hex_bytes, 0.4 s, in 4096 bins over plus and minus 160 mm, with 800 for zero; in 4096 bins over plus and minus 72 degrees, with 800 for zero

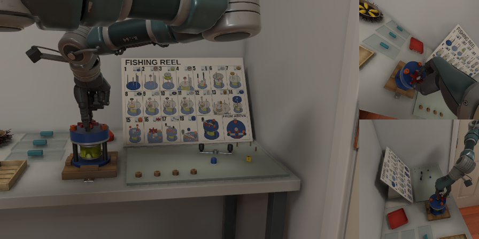R -226 222 821, 0 100 0, -8 0 100, 11, tips 17 29 124, 15 65 125, 7 45 63, -10 43 56, -22 41 51. Base. Camera 361, 0 26 97, 100 -1 0

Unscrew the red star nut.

7FC8038047F97FC7FDD837FF74A8267E78A08178008008008028007F2800800800800800801
